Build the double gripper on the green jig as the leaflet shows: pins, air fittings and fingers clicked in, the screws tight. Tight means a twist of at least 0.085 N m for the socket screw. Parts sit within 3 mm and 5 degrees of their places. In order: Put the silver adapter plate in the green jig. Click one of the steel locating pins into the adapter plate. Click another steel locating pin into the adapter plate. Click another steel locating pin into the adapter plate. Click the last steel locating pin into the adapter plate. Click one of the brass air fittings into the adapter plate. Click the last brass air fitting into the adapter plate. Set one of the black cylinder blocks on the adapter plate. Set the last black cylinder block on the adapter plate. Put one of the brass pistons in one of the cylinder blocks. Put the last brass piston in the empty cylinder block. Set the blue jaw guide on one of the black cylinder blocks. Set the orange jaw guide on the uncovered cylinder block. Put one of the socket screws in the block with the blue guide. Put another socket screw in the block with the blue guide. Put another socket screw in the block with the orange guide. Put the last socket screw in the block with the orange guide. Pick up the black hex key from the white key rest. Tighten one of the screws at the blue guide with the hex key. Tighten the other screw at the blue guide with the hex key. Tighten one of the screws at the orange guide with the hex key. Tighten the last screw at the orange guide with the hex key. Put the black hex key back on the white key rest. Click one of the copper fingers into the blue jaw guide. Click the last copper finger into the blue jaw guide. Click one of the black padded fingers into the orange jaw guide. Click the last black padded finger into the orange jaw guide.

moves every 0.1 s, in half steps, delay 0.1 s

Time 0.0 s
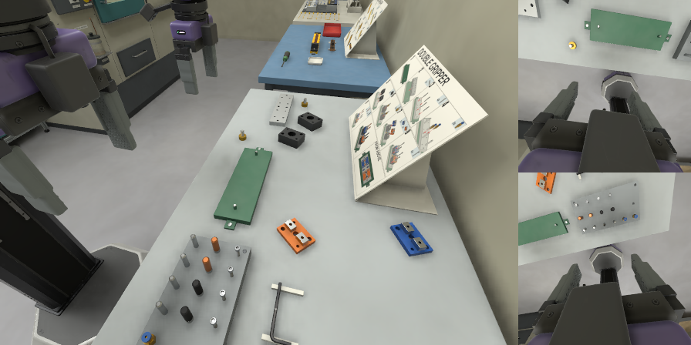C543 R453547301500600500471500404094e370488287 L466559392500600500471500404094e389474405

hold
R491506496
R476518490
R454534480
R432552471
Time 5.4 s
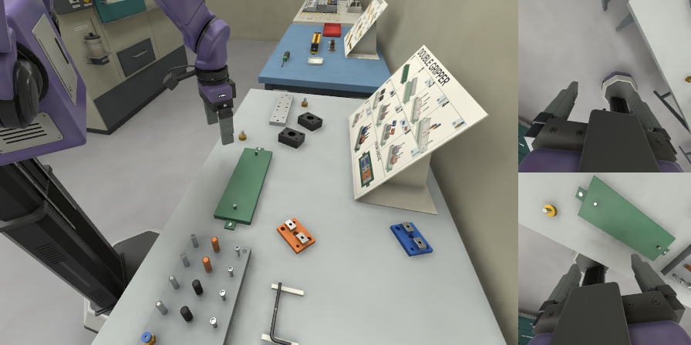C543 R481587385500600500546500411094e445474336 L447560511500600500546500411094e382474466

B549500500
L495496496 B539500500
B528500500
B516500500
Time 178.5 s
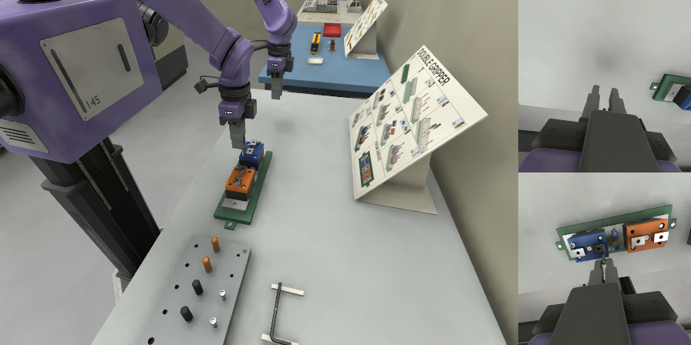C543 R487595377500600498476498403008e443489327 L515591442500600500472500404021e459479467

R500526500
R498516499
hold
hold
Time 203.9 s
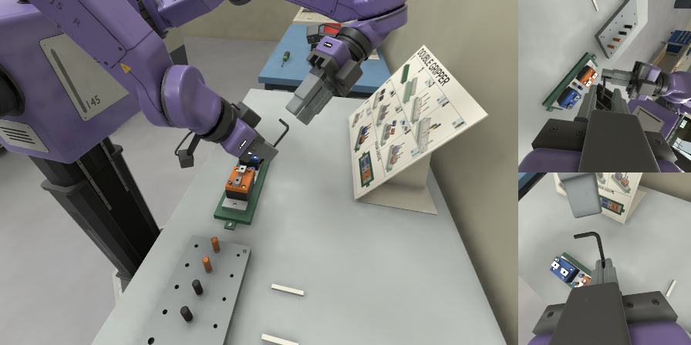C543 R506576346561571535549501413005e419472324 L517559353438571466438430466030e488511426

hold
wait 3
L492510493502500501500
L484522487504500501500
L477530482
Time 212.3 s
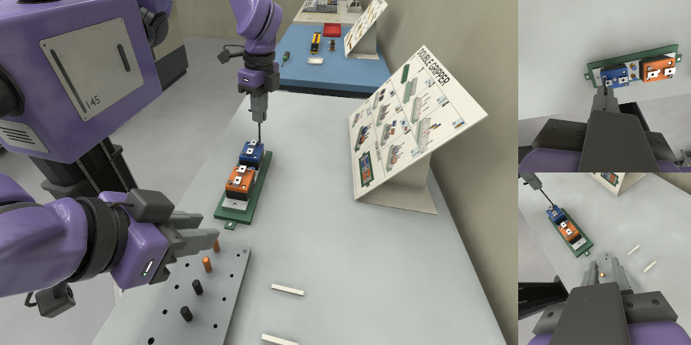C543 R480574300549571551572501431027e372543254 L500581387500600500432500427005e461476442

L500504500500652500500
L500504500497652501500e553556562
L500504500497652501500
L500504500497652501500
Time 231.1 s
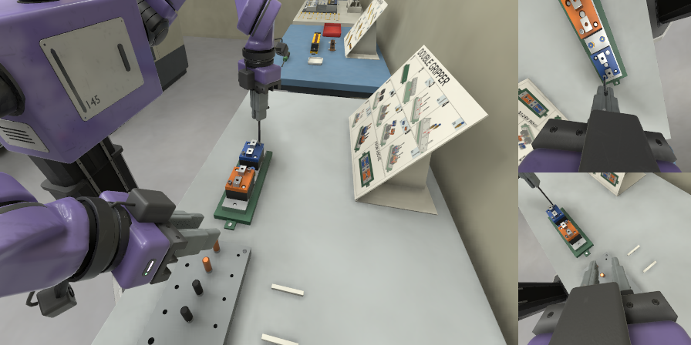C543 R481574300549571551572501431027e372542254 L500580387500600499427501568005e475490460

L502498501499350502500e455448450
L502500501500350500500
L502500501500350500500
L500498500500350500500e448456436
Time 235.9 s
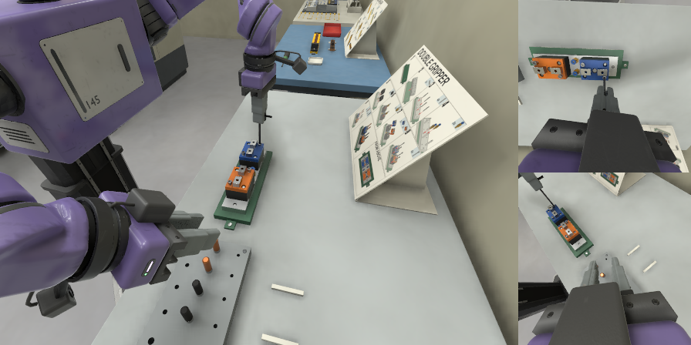C543 R480574300549571551572501431027e372543254 L500582387500600500548500588005e484507467

L499506502499628502500
L499504502499600502500
L499494502499562502500
L499484502500528500500
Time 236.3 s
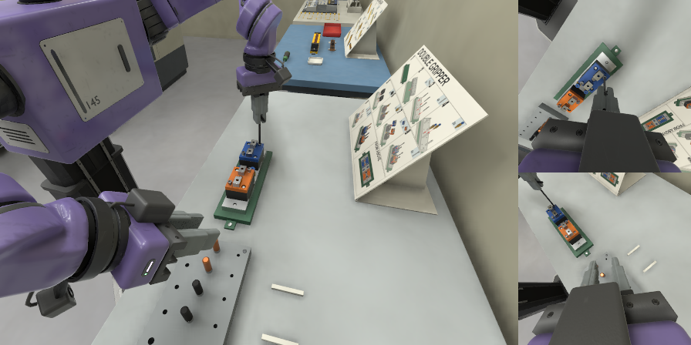C543 R480574300549571551572501431027e372543254 L500582387500600500597500524005e486515469

L500482500500486500500
L498486499500450500500e495482496
L498496499500410500500e492472493
L500500500500378500500
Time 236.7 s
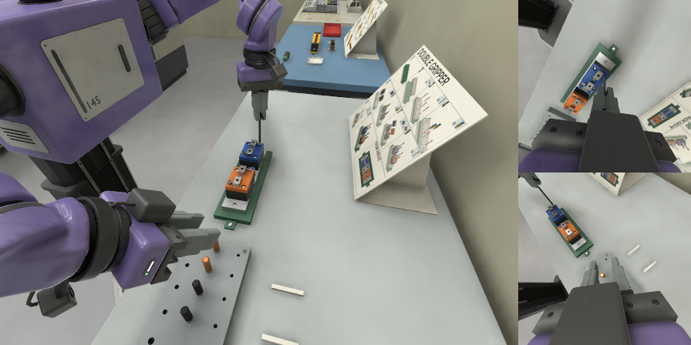C543 R480574300549571551572501431027e372543254 L500580387500600500596500528005e486513469

L500500500500360500500e485456490
L500500500500352500500
L498498499500350500500
L500498500500348500500e477450482
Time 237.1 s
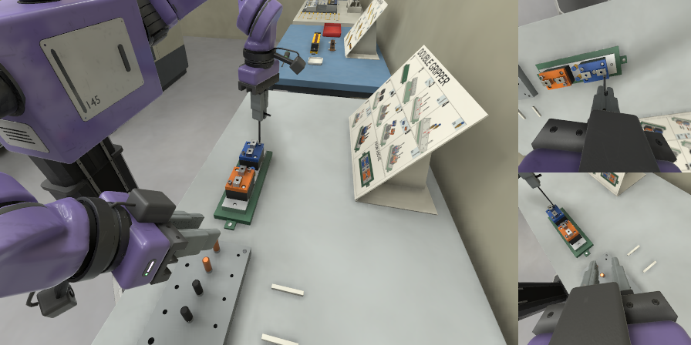C543 R481574300549571551572501431027e372543254 L500580387500600500550500587005e483506467

L500498500500348500500
L500500500499350502500
L500500500499350502500e471444471
L500500500500350500500
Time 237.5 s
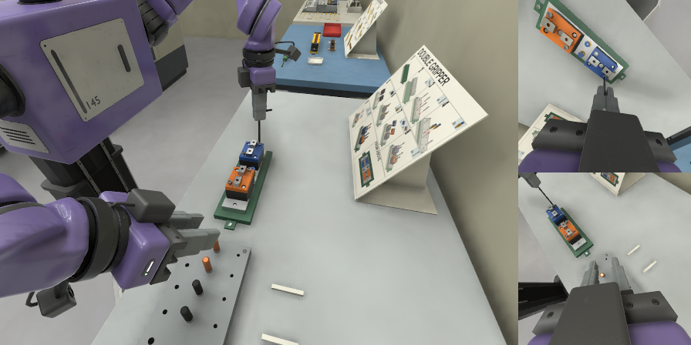C543 R480574300549571551572501431027e372543254 L500580387500600499464500593005e479497464

L500500500500348500500e465444462
L500498500500350500500
L502498501500350500500
L502498501500350500500
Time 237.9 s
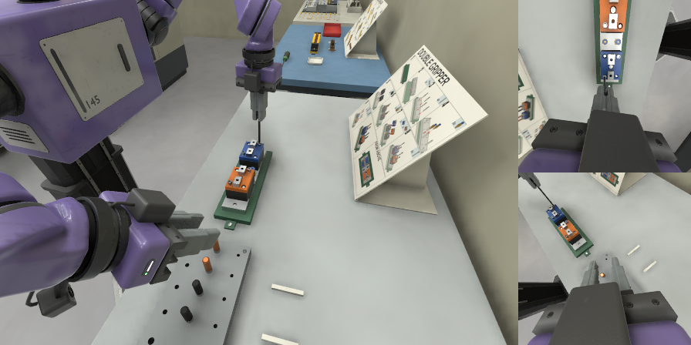C543 R480574300549571551572501431027e372542254 L500580387500600499405501530005e473487458

L502500501500348500500e450452441
L500500500500348500500
L500500500499350502500
L502498501500350500500
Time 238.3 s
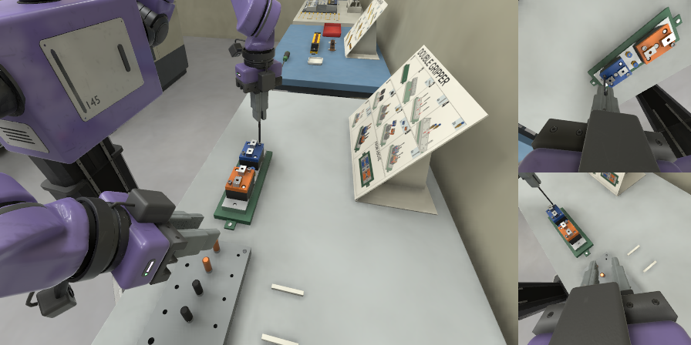C543 R480574300549571551572501431027e372543254 L500580387501600500417501444005e464478448

L501498503500350500500e448470432
L501498503500350500500
L499500502500350500500
L502500501500354500500
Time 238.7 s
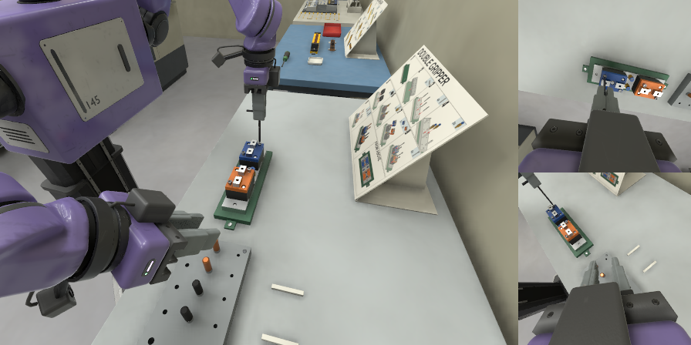C543 R480574300549571551572501431027e372542254 L500580387501600500491501400005e455473436

L502500501500374500500
L502500501498402499500
L500502500498442499500
L500504500500472500500
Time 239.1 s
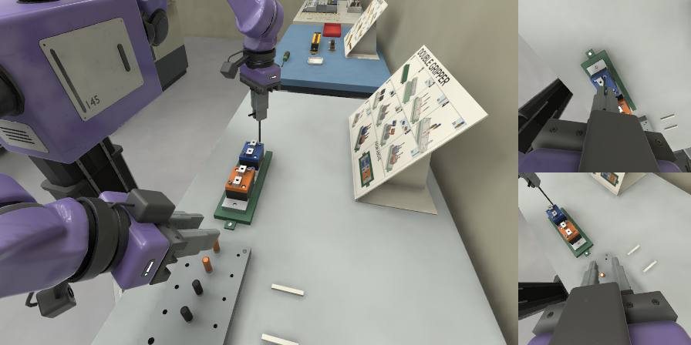C543 R480574300549571551572501431027e372542254 L500580387500600501563500422005e447471425

L499506502
L499508502
L500508500
L500508500
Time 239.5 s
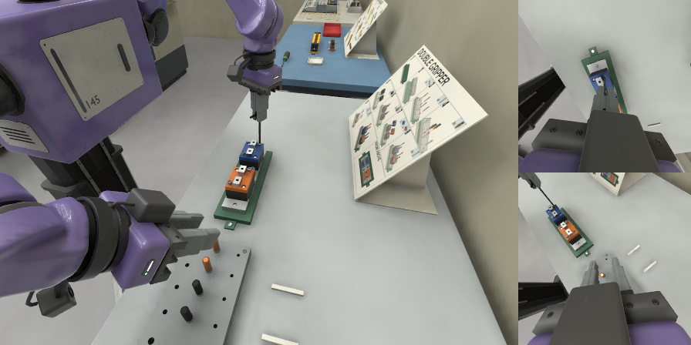C543 R480574300549571551572501431027e372543254 L500581387500600501572500431005e447472423

L500508500
L499508502
L499506502
hold
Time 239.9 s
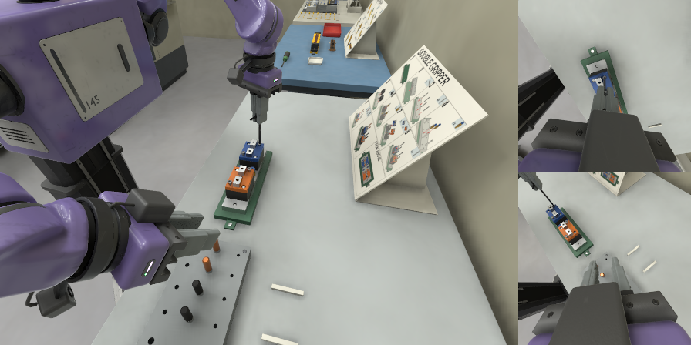C543 R480574300549571551572501431027e372543254 L500582387500600501572500431005e447472422

hold
L500504500500526500500
L499504502500554500500
L499506502500594500500e535504546
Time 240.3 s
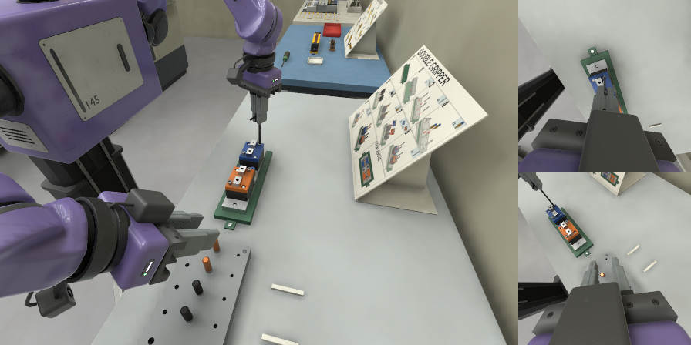C543 R480574300549571551572501431027e372543254 L500582387500600501570500429005e447472423

L499506502500622500500
L499506502502642501500
L500506500501650503500
L500506500501652503500e564526577
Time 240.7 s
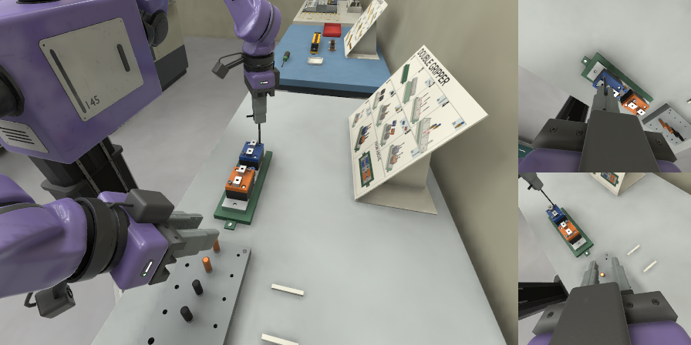C543 R480574300549571551572501431027e372543254 L500582387502600500514500401005e453473431

L500506500501652503500
L499506502499652502500
L499506502499654502500
L499506502499654502500e558550571
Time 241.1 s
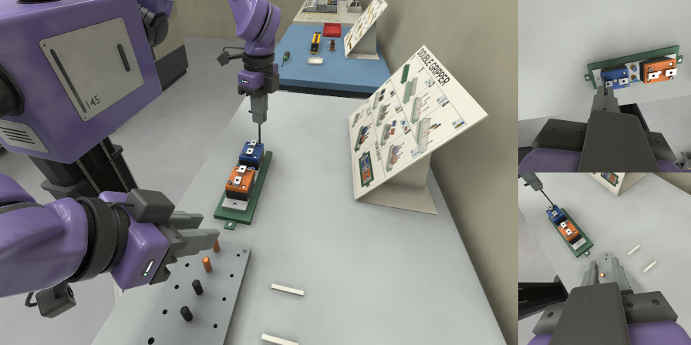C543 R480574300549571551572501431027e372543254 L500582387501600500432501426005e463477444

L499506502500654500500
L499506502500652500500
L499506502500652500500e548562553
L500506500500652500500
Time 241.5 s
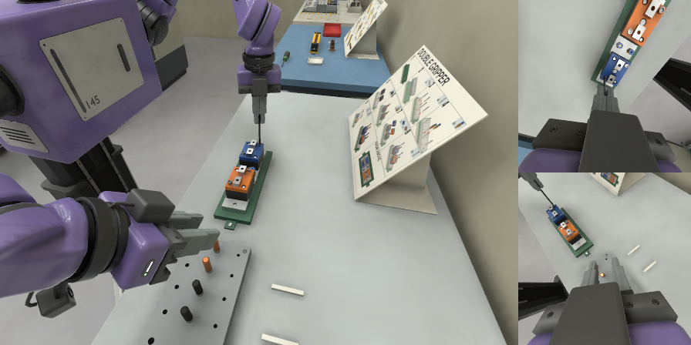C543 R480574300549571551572501431027e372543254 L500582387501600499400501507005e471485454

L500506500500652500500
L502506501499652502500e538564539
L500506500499652502500
L500506500499654502500
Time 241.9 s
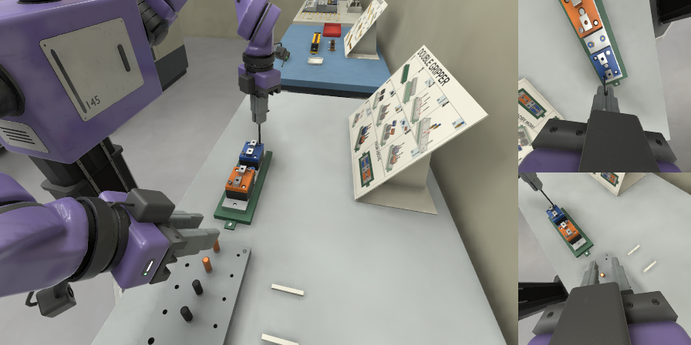C543 R480574300549571551572501431027e372543254 L500582387500600500452500588005e480497463

L499506502499650502500e526558526
L499506502499628502500
L499506502499602502500
L499506502499576502500
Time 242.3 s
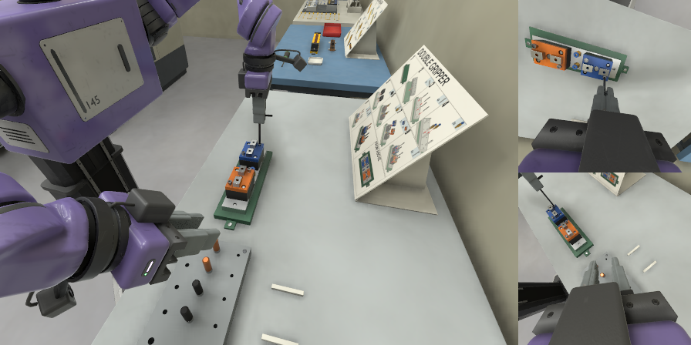C543 R480574300549571551572501431027e372543254 L500582387500600500525500597005e483504466

L499506502500562500500
L499506502500564500500e510528508
L500506500500576500500
L500506500500586500500
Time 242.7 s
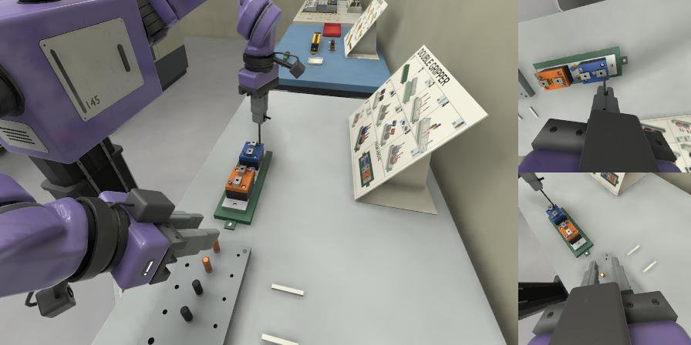C543 R480574300549571551572501431027e372543254 L500582387500600500561500579005e484508467

L499506502500588500500
L501506503500576500500
L499506502502562501500e509526504
L499506502502540501500
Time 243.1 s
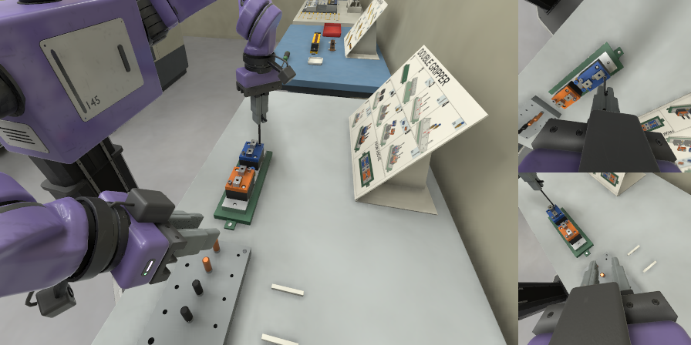C543 R480574300549571551572501431027e372543254 L500582387500600500590500543005e485512469

hold
hold
hold
hold
